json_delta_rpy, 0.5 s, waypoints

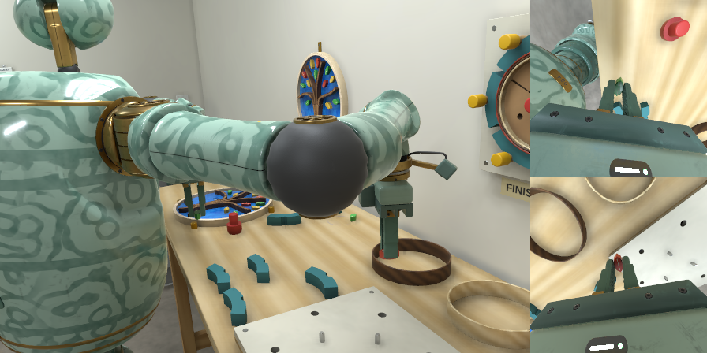R 310 -494 112, 0 -1 -100, -80 -60 1, 15. L 278 -48 108, 0 0 -100, 76 -65 0, 15. Base. Camera -279 -763 416, 72 64 -26, 65 -76 -8

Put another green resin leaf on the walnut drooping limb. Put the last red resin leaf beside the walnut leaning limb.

{"right": {"position": {"x": 87.8, "y": 189.0, "z": -0.2}, "rotation": {"roll": 0.7, "pitch": -0.1, "yaw": 34.1}, "grip": 0.00}, "left": {"position": {"x": 1.8, "y": -0.8, "z": 0.2}, "rotation": {"roll": -0.3, "pitch": 0.0, "yaw": 36.4}, "grip": 0.00}, "base": {"forward": 0.0, "left": -0.2, "turn_left": 0.0}}
